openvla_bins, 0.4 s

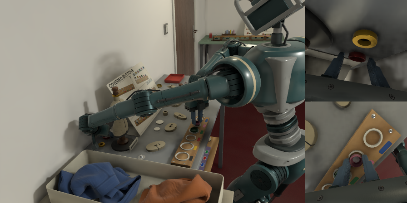R 221 97 1271, 8 91 40, 88 -25 40, 28. L -231 167 1256, 23 36 91, -97 -1 25, 52. Base. Camera 661, -8 -91 -40

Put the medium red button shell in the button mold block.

129 131 130 128 128 128 0 128 130 130 128 128 128 120 128 128 128
